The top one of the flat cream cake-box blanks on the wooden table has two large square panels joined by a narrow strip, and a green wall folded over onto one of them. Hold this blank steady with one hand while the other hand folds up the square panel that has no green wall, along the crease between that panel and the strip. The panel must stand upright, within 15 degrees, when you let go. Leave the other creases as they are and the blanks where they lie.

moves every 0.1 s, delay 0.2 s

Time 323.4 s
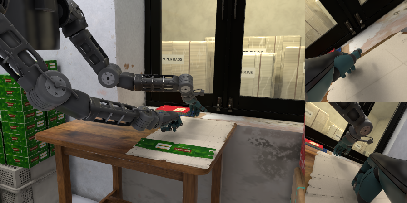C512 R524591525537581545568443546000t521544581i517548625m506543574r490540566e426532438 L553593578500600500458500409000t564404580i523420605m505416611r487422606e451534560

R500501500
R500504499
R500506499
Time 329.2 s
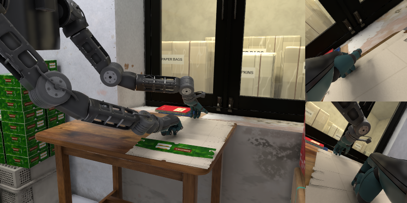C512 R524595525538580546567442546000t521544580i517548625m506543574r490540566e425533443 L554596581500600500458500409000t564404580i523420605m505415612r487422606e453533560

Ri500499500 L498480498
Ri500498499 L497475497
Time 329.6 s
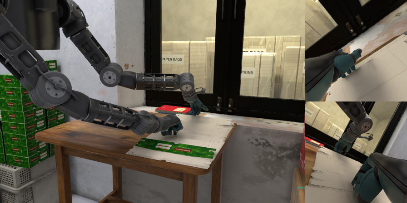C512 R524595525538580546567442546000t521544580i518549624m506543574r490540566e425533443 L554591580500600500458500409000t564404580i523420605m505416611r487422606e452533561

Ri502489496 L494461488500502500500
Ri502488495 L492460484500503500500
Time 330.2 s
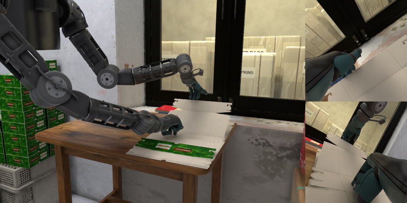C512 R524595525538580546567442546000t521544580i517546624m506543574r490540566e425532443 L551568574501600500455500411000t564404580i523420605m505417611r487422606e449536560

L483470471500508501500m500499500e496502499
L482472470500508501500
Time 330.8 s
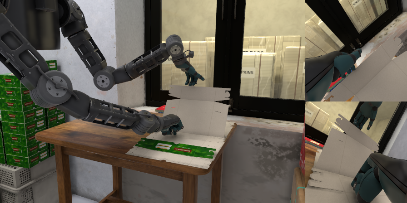C512 R524595525538580546567442546000t521544580i518545623m506543574r490540566e425532443 L542548557500600500440500420000t564404580i523420605m505416611r487422606e446538558

L478488462500509501500
L478491461500508501500
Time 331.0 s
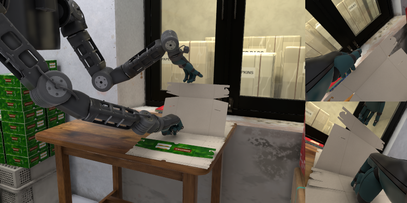C512 R524595525538580546567442546000t521544580i518545623m506543574r490540566e425532443 L538544549501600500435501424000t564404580i523420605m505416611r487422606e445538556

L478495461500508501500e495503490
L478498461499507500500e494503490
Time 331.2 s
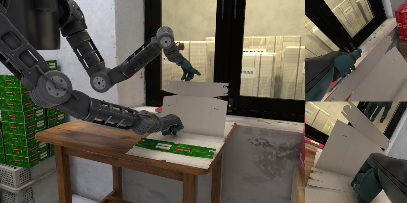C512 R524595525538580546567442546000t521544580i519545623m506543574r490540566e425532443 L534541542500600500431500428000t564404580i523420605m505416611r487422606e443539554

L478502461499507500500
L479505461500506501500
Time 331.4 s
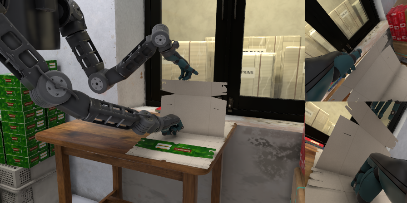C512 R524595525538580546567442546000t521544580i519545623m506543574r490540566e425532443 L529539533500600501427501432000t564404580i523420605m505416611r487422606e442540551

L482507465500504501500
L485508471500503500500
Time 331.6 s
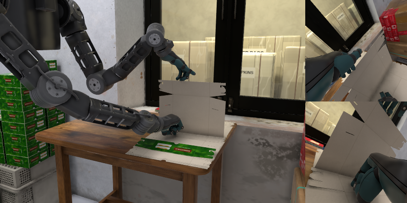C512 R524595525538580546567442546000t521544580i519545623m506543574r490540566e425532443 L525539525501600500423500436000t564404580i523420605m505416611r487422606e440541549

L488508478
L491506484
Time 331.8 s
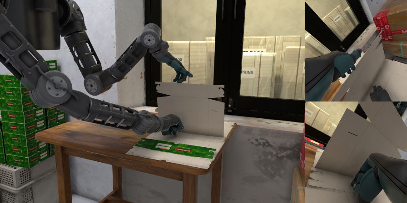C512 R524595525538580546567442546000t521544580i519545623m506543574r490540566e425532443 L522540518500600500421500438000t564404580i523420605m505416611r487422606e439541546

L495504492
L498501499
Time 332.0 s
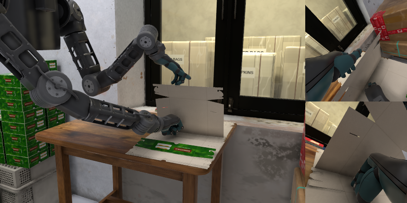C512 R524595525538580546567442546000t521544580i519545623m506543574r490540566e425532443 L519542513501600500420501440000t564404580i523420605m505416611r487422606e437542544

L502498508
L506495516
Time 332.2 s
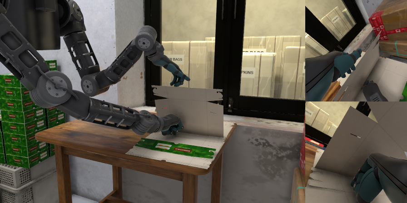C512 R524595525538580546567442546000t521544580i519545623m506543574r490540566e425532443 L518543511500600500420501439000t564404580i523420605m505416611r487422606e436542543

Ri502489495 L509493524
L511493528
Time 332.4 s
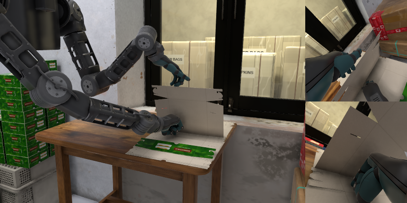C512 R524595525538580546567442546000t521544580i519545623m506543574r490540566e425532443 L519542512500600500420500440000t564404580i523420605m505416611r487422606e437542544

Ri502490495 L513494530e508497516
L513495531e508497517
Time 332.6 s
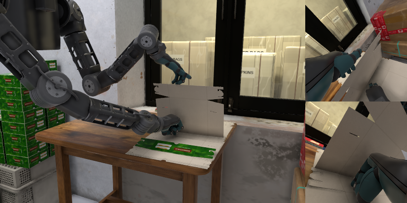C512 R524595525538580546567442546000t521544580i518545623m506543574r490540566e425532443 L521541517500600500420500440000t564404580i523420605m505416611r487422606e438542546

L514495534e507497517
Ri503489495 L514495534e507496515
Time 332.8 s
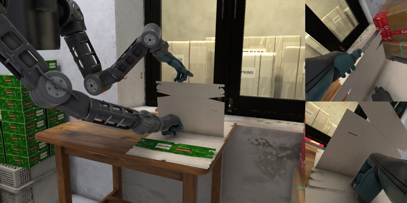C512 R524595525538580546567442546000t521544580i518545623m506543574r490540566e425532443 L524539523500600500420500440000t564404580i523420605m505416611r487422606e439541549

L514495532e507496514
L511495527e507496512
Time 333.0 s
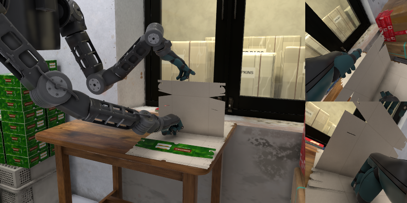C512 R524595525538580546567442546000t521544580i518544623m506543574r490540566e425532443 L527538530500600500420500439000t564404580i523420605m505416611r487422606e441541552

Ri502490495 L505497515
Ri502491496
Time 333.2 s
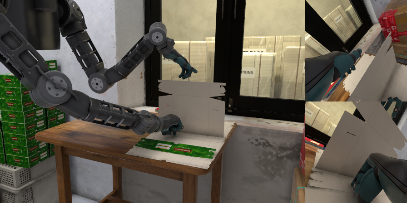C512 R524595525538580546567442546000t521544580i518544623m506543574r490540566e425532443 L530537537500600500420500439000t564404580i523420605m505416611r487422606e442540555

hold
Ri501492496
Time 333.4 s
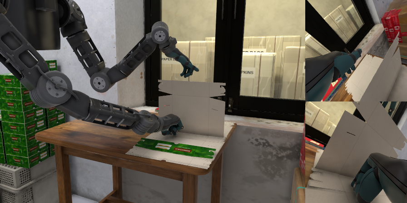C512 R524595526538580546567442546000t521544580i518544623m506543574r490540566e425532443 L532536541500600500420500439000t564404580i523420605m505416611r487422606e443539557

hold
Ri501492496
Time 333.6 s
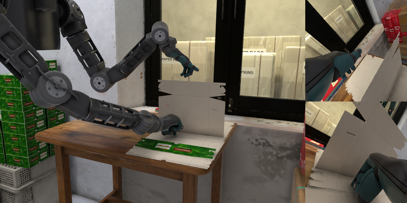C512 R524595525538580546567442546000t521544580i518545623m506543574r490540566e425532443 L532536541500600500420500439000t564404580i523420605m505416611r487422606e443539557

Ri502491496 L498501499
Ri502490496
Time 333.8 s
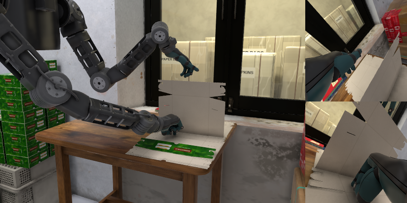C512 R524595525538580546567442546000t521544580i518545623m506543574r490540566e425532443 L532536541500600500420500439000t564404580i523420605m505416611r487422606e443539557

hold
Ri501492496 L498501500
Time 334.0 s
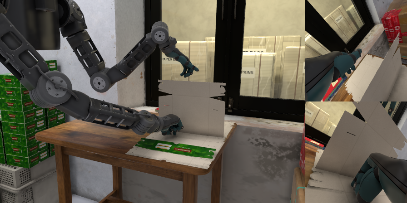C512 R524595525538580546567442546000t521544580i518545623m506543574r490540566e425532443 L532536541500600500420500439000t564404580i523420605m505416611r487422606e443539557

hold
Ri501493496
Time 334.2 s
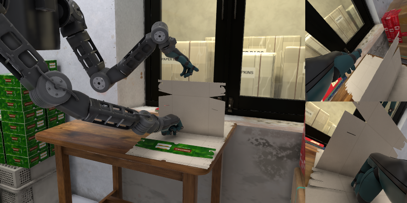C512 R524595525538580546567442546000t521544580i518545623m506543574r490540566e425532443 L532536541500600500420500439000t564404580i523420605m505416611r487422606e443539557

R497502497i501494497 L495496507503500499500
R497494497i501493497 L489490516508500497500
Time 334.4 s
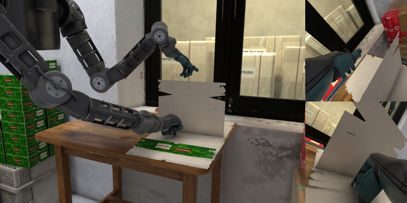C512 R524595525538580546567442546000t521544580i518545623m506543574r490540566e425532443 L532536541500600500420500439000t564404580i523420605m505416611r487422606e443539557

R494480494 L480487525512500495500
R490465491i499500500 L473487531514500494500
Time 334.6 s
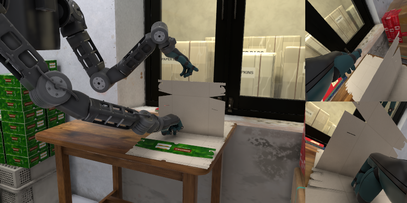C512 R524595525538581546567442546000t521544580i518545623m506543574r490540566e425533442 L531536542501600502420502440000t564404580i523420605m505416611r487422606e443539558

R481462483i498506503 L469490531513500494500
R471466477500499500500i498508503 L469494526512500495500
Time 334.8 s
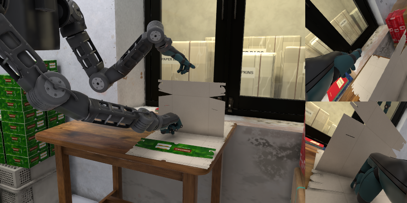C512 R523592524538581545568443546000t521544580i519539621m506543574r490540566e426533437 L527533547505599510421510440000t564404580i523420605m505416611r487422606e440540562

R468476477 L474497520508500496500e471506511
R475484481e487500466 L481498514505500498500e475508496
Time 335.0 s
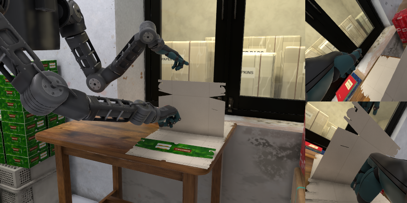C512 R520583521538581545568443546000t521544580i518542622m506543574r490540566e427532424 L522530554509598519421519441000t564404580i523420605m505416611r487422606e435541569

R486491489i500499500e489502483 L490499509e484506491
hold
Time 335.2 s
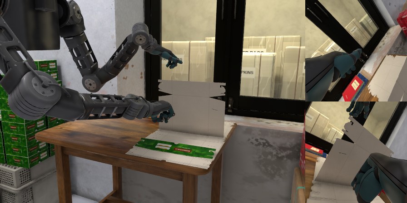C512 R513578516538581545568443546000t521544580i517546624m506543574r490540566e426531412 L516529559513596526422526443000t564404580i523420605m505416611r487422606e428542573

Ri500499500
Ri500501500
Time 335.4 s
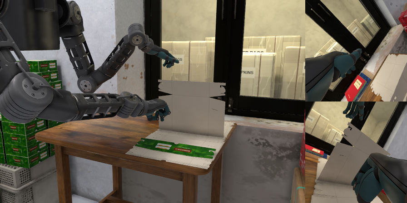C512 R510576513537581545568443546000t521544580i517547624m506543574r490540566e423532408 L513529561513595527422527443000t564404580i523420605m505416611r487422606e425543571

hold
hold
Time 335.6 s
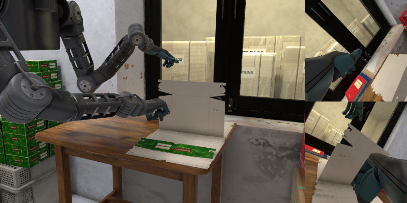C512 R510576513537581545568443546000t521544580i517546624m506543574r490540566e423532408 L513529561513595528422527443000t564404580i523420605m505416611r487422606e424543571

hold
L501500500
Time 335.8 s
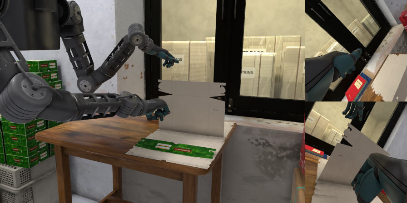C512 R510576513537581545568443546000t521544580i518546624m506543574r490540566e423532408 L513529561513595528422527443000t564404580i523420605m505416611r487422606e424543571

L501500500
hold
hold
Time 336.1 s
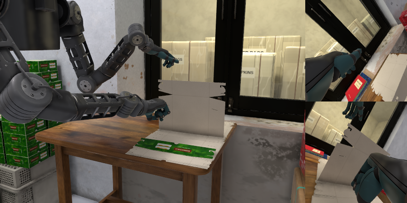C512 R510576513537581545568443546000t521544580i518546624m506543574r490540566e423532408 L513529561513595528422527443000t564404580i523420605m505416611r487422606e424543571

hold
hold
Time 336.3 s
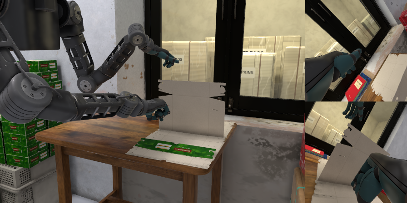C512 R510576513537581545567443546000t521544580i518546624m506543574r490540566e423532408 L513529561513595528422527443000t564404580i523420605m505416611r487422606e425543571

hold
hold
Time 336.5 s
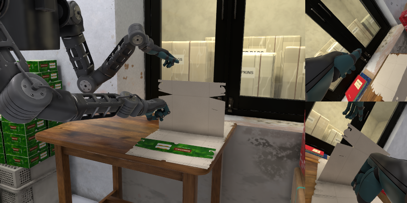C512 R510576513537581545567443546000t521544580i518546624m506543574r490540566e423532408 L513529561513595528422527443000t564404580i523420605m505416611r487422606e425543571

hold
hold
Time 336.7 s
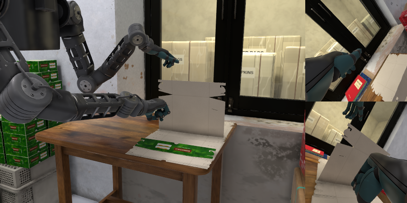C512 R510576513537581545567443546000t521544580i518546624m506543574r490540566e423532408 L513529561513595528422527443000t564404580i523420605m505416611r487422606e425543571

hold
hold
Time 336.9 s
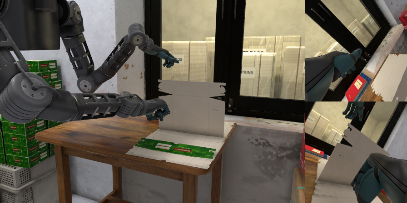C512 R510576513537581545567443546000t521544580i518546624m506543574r490540566e423532408 L513529561513595528422527443000t564404580i523420605m505416611r487422606e425543571

done
